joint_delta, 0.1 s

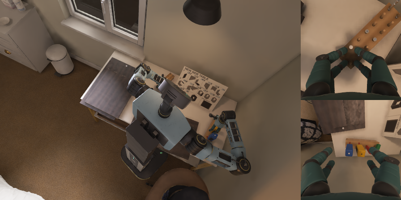R joints 59 71 -70 123 -104 87 -147, 390 -270 1105, 0 0 -100, 96 30 0, 85, tips 19 -50 131, 19 50 131, -19 50 131, -19 -51 131. L joints 49 34 -103 64 36 -49 -156, 476 313 809, 27 30 -91, 75 -67 0, 15, tips 19 16 131, 19 -15 131, -19 -16 131, -19 15 131. Torso joints 914. Base. Camera -310 -150 2448, 33 23 -91, 71 -70 8

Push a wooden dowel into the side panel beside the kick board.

R500499500499500500500499t500500500i500500500m500500500r500500500 L500499500498500500500492t500495501i500504500m500505500r500495500 B500500500
